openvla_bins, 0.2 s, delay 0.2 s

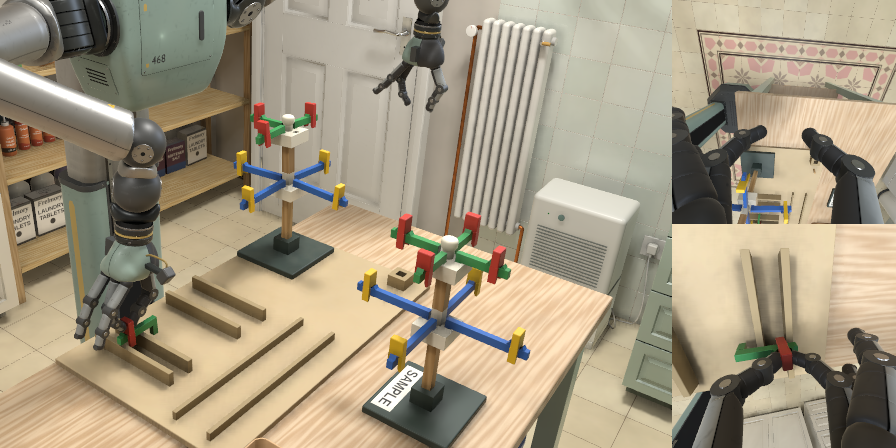R -345 160 1202, -15 93 34, -55 21 -81, 4, tips 0 -9 142, 23 78 145, 0 12 146, -23 77 145. L 188 -279 1647, -7 88 46, 82 31 -48, 40, tips 0 30 145, 23 -103 129, 0 -28 147, -23 -99 132. Base. Camera 795, 6 -89 -46

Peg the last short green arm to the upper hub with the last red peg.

152 100 132 130 106 114 0 128 128 128 128 128 128 128 128 128 128 128 128 128 127 129 128 128 128 81 128 128 128 128 128 128 128 128 128 128 128 128 128 128 128
